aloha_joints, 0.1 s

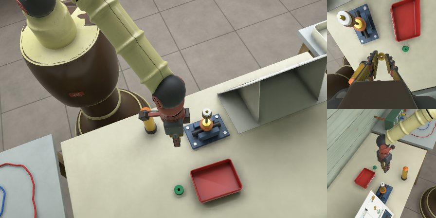R joints -36 28 28 75 0 49 -47, 558 388 147, 0 0 -100, 99 -11 0, 23. Torso joints 246. Camera 932 381 995, -50 -2 -87, 16 98 -11
[-0.636, 0.485, 0.493, 1.309, -0.007, 0.852, -0.823, 0.18, 0.246]

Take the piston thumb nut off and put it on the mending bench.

[-0.621, 0.513, 0.509, 1.303, -0.007, 0.817, -0.681, 0.13, 0.246]
